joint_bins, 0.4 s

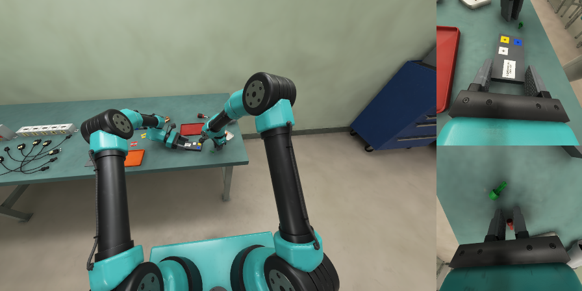R joints -17 53 103 -34 36 -68, 632 -74 14, -1 -1 -100, 90 43 -1, 19. L joints 6 62 71 46 76 51, 668 128 26, -21 -90 -37, -97 22 0, 59. Camera 48 -9 698, 65 -7 -75, -11 -99 0

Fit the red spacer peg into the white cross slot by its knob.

128 128 129 128 128 128 40 128 128 128 128 128 128 122
